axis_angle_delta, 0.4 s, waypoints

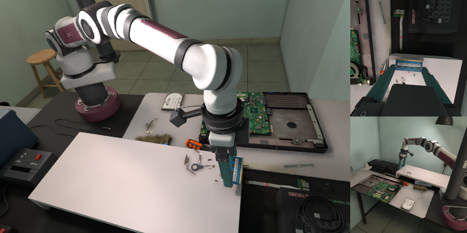R 461 378 114, 6 11 -99, 89 -46 0, 67. Camera 688 275 513, -72 2 -69, 17 98 -14

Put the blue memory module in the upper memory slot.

position: -10.8 5.0 0.8; rotation: -0.01 0.22 -0.97 24.6; gripper: 5.7
